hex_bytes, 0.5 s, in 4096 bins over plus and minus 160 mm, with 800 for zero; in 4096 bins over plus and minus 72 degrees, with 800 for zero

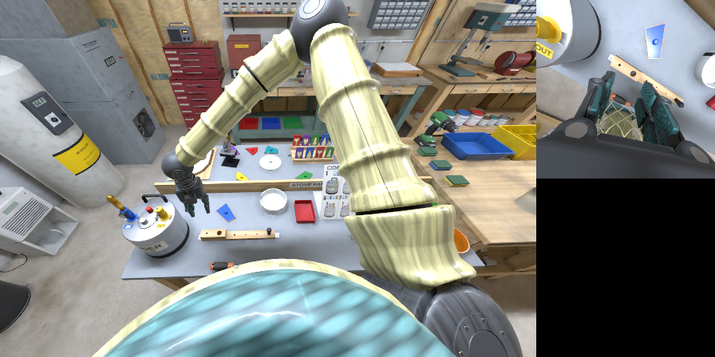R -269 596 383, -1 100 1, 95 1 30, 44. Base. Head -20 48. Camera 861, 0 74 67, 100 0 0

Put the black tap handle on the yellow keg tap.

69EC4BA5F8017FA5B09A4800800800800800
